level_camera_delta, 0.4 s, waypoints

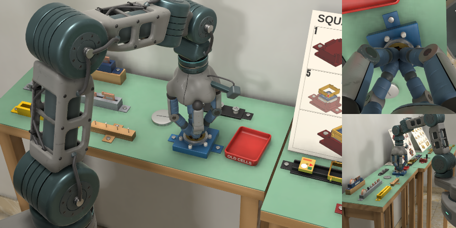R 15 800 940, 0 100 0, -99 0 -13, 4, tips 0 -12 159, 12 0 159, 0 11 159, -12 0 159. Camera 847, -3 63 78, 100 5 0

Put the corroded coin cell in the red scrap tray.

R500498500500500500496t500508496i489500496m500491495r508500495
